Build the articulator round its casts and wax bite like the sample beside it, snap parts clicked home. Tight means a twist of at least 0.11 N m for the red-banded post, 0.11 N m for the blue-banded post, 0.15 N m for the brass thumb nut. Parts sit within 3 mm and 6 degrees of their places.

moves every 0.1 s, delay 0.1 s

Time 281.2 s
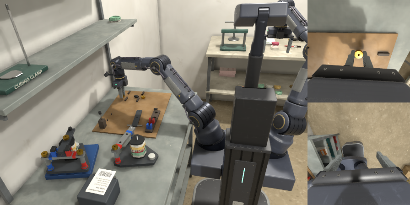C533 R658631559500600500597500474110e669605489 L435697578499600500531500595024e500628535

hold
hold
L503489491500495500500
L505480482500489500500
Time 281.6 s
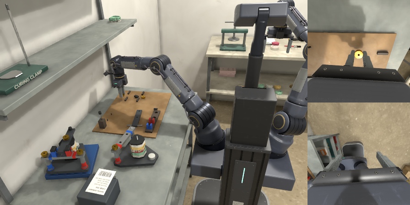C533 R658631559500600500597500474110e669605489 L434696578500600500531500595024e500628535

L507477470501480500500
L508480461500473500500
L510482457500469500500
L510484457500467499500
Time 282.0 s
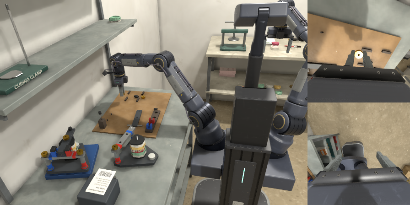C533 R658631559500600500597500474110e669605489 L437688567499600500504500600024e505619528

L509486459500466499500
L508488462500466500500
L508489463500465500500
L508490464500465500500
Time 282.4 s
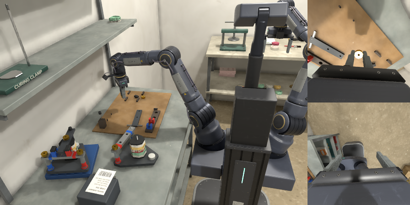C533 R658631559500600500597500474110e669605489 L442682550500600500454500589024e512611518

L508490466500466500500
L508491467500466500500
L508491466500465500500
L507491466500465500500
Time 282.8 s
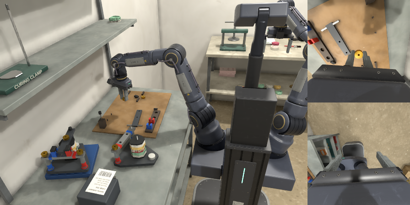C533 R658631559500600500597500474110e669605489 L445678535500600500416499554024e518606508

L507492466500465500500
L507493467500466499500
L508493467500466499500
L508492465500465500500
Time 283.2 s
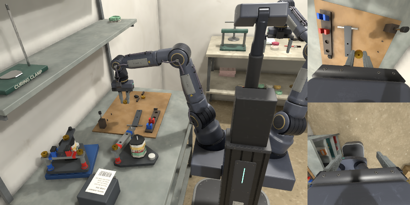C533 R658631559500600500597500474110e669605489 L449675521500600500400500506024e523603500

L508492464500465500500
L508493465500466500500
L508494464500466500500
L509494463500466500500e513498495
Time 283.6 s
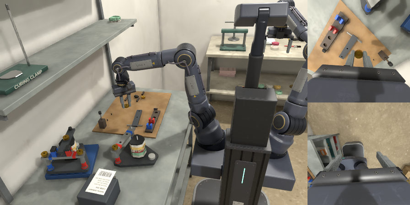C533 R658631559500600500597500474110e669605489 L452672506500600500411500455024e529602493

L509494459500465500500
L509495458500467500500
L510496454500467500500
L510498456499470500500
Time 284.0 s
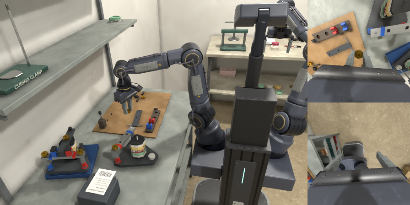C533 R658631559500600500597500474110e669605489 L457670489500600500445500417024e534601492

L508503462499476500500
L506508470500483500500
L503511484500492500500
L502510494
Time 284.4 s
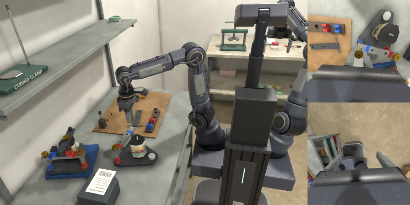C533 R658631559500600500597500474110e669605489 L461672473500600500478500402024e535601493

L500508499
L500505500
L500503500500500500500
hold
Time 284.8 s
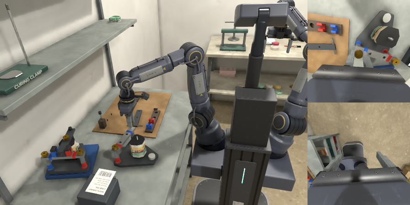C533 R658631559500600500597500474110e669605489 L461675472500600500480500402024e534601494

hold
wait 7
L500501500
L500503500
L501505500
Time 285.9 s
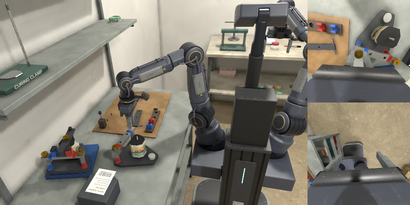C533 R658631559500600500597500474110e669605489 L461676472500600500481500402024e534601494

L501506500
L500505499
L500505499
L500505499
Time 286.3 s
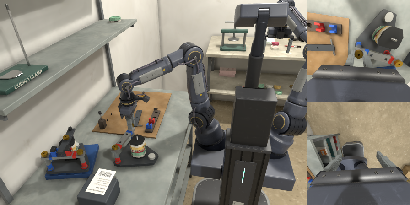C533 R658631559500600500597500474110e669605489 L461679472500600500481500402024e534601494

hold
hold
L501501499500523500500
L500501499500547500500
